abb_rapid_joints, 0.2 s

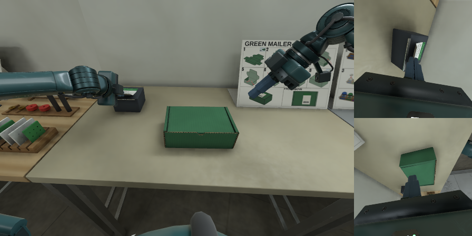R joints 109 45 -94 83 -56 78 -58, 529 -162 173, 7 52 -85, -99 -6 -12, 0. L joints 118 62 -121 112 -132 53 -17, 583 316 106, 80 9 -60, 60 5 80, 0. Torso joints 342. Base. Head 9 38. Camera 115 13 382, 77 12 -62, 15 -99 0
T_ROB_R: MoveAbsJ [109.1,45.4,-94.5,82.9,-56.2,77.8,-57.6], vmax, fine, tool0;
T_ROB_R: g_MoveTo 0.0;
T_ROB_L: MoveAbsJ [118.0,62.2,-121.5,112.1,-132.0,53.3,-16.6], vmax, fine, tool0;
T_ROB_L: g_MoveTo 0.0;
Set_torso [341.6];
Set_base [0.0,0.0,0.0];
Set_head [8.6,38.4];

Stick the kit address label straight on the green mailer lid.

T_ROB_R: MoveAbsJ [109.1,45.4,-94.5,82.9,-56.2,77.7,-57.6], vmax, fine, tool0;
T_ROB_L: MoveAbsJ [121.2,61.2,-122.1,110.3,-127.4,53.0,-19.9], vmax, fine, tool0;
Set_torso [342.6];
